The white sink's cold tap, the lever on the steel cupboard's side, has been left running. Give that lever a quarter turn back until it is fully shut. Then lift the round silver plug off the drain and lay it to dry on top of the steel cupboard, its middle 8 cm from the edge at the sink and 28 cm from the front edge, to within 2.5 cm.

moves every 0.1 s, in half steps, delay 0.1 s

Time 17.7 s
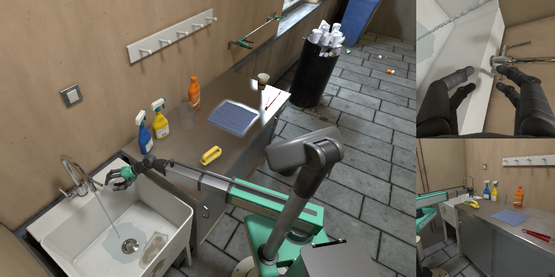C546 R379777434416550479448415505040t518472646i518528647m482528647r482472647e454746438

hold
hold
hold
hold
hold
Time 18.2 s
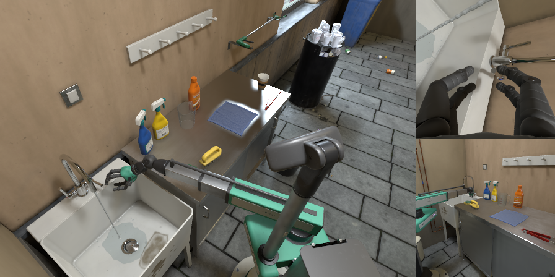C546 R379777434416550479448415505040t518472646i518528647m482528647r482472647e454746438

hold
hold
hold
hold
hold
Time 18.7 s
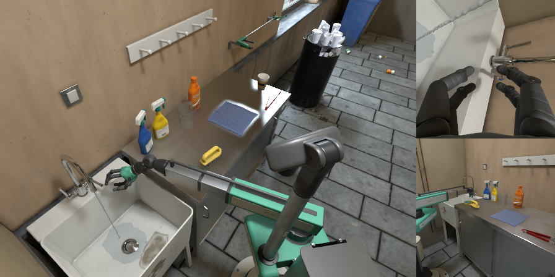C546 R379777434416550479448415505040t518472646i518528647m482528647r482472647e454746438

hold
hold
hold
hold
hold
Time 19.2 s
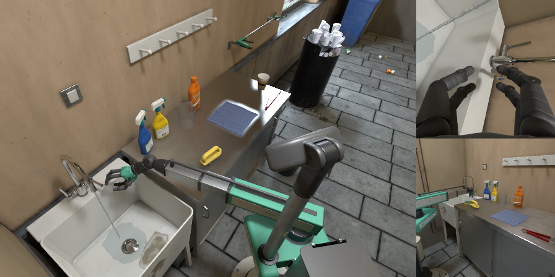C546 R379777434416550479448415505040t518472646i518528647m482528647r482472647e454746438

hold
hold
hold
hold
hold
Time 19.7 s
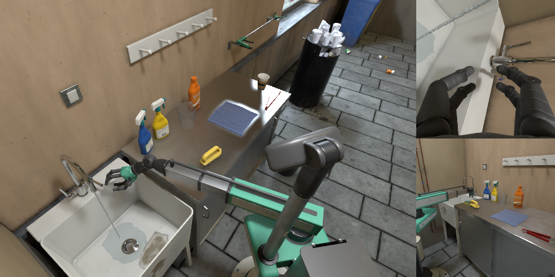C546 R379777434416550479448415505040t518472646i518528647m482528647r482472647e454746438

hold
hold
hold
hold
hold
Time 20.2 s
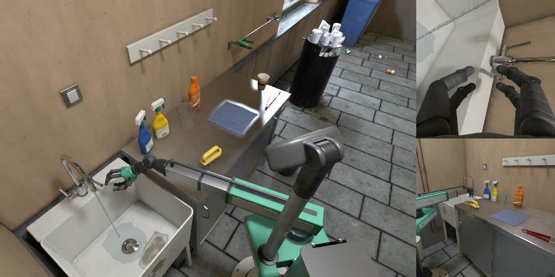C546 R379777434416550479448415505040t518472646i518528647m482528647r482472647e454746438

hold
hold
hold
hold
hold
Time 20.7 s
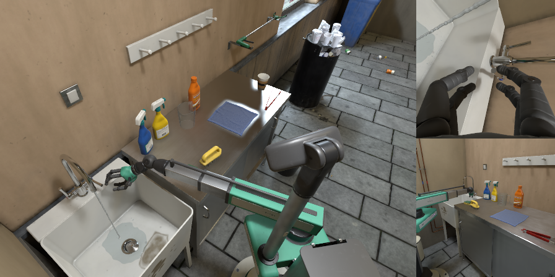C546 R379777434416550479448415505040t518472646i518528647m482528647r482472647e454746438

hold
hold
R474502496
R448504493501500498500
R436506491
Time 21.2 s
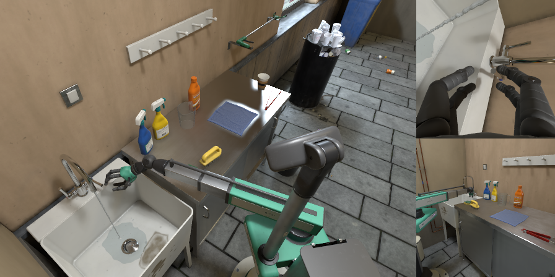C546 R375777434416550479448415505040t518472646i518528647m482528647r482472647e448746437

R438502492501500498500
R444502492
R451502490
R459500490
R469498493499500502500
